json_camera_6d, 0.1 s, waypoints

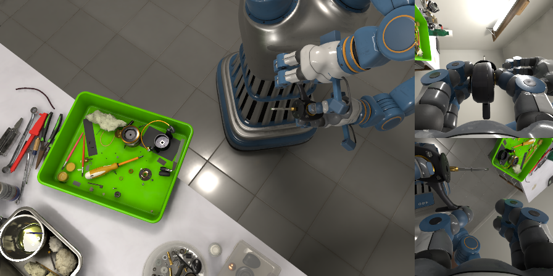R 166 -120 620, -51 9 86, -86 -2 -51, 28, tips 0 -26 116, 15 24 118, -15 25 117. L 223 -58 705, -93 2 -37, 36 -18 -92, 22, tips 0 23 115, 15 -22 117, -15 -22 117. Camera 901, 0 -31 -95
{"right": {"position": [0.166, -0.120, 0.620], "rotation": [0.033, 0.996, -0.088, -0.862, -0.016, -0.507], "gripper": 0.028, "thumb": [0.000, -0.026, 0.116], "index": [0.015, 0.024, 0.118], "middle": [-0.015, 0.025, 0.117]}, "left": {"position": [0.223, -0.058, 0.705], "rotation": [0.082, 0.984, -0.156, 0.358, -0.176, -0.917], "gripper": 0.022, "thumb": [0.000, 0.023, 0.115], "index": [0.015, -0.022, 0.117], "middle": [-0.015, -0.022, 0.117]}}

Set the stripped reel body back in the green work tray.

{"right": {"position": [0.207, -0.117, 0.647], "rotation": [0.002, 0.995, -0.095, -0.871, -0.045, -0.489], "gripper": 0.029, "thumb": [0.000, -0.026, 0.116], "index": [0.015, 0.025, 0.118], "middle": [-0.015, 0.025, 0.117]}, "left": {"position": [0.223, -0.057, 0.705], "rotation": [0.081, 0.983, -0.166, 0.355, -0.184, -0.916], "gripper": 0.008, "thumb": [0.000, 0.008, 0.107], "index": [0.006, -0.008, 0.109], "middle": [-0.008, -0.010, 0.111]}}
